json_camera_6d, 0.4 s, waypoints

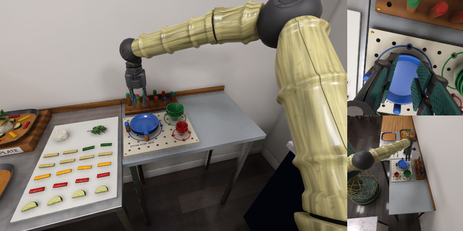R -158 -66 757, 0 78 63, 99 -10 12, 32. Base. Head -4 39. Camera 547, 0 -78 -63
{"arm": {"position": [-0.158, -0.066, 0.757], "rotation": [-0.155, -0.622, 0.768, 0.988, -0.099, 0.120], "gripper": 0.032}, "base": [0.000, 0.000, 0.000], "head": [-0.070, 0.681]}

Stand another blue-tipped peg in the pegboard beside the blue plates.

{"arm": {"position": [-0.073, -0.150, 0.826], "rotation": [-0.393, -0.579, 0.715, 0.919, -0.251, 0.303], "gripper": 0.032}, "base": [0.000, 0.000, 0.000], "head": [-0.071, 0.681]}
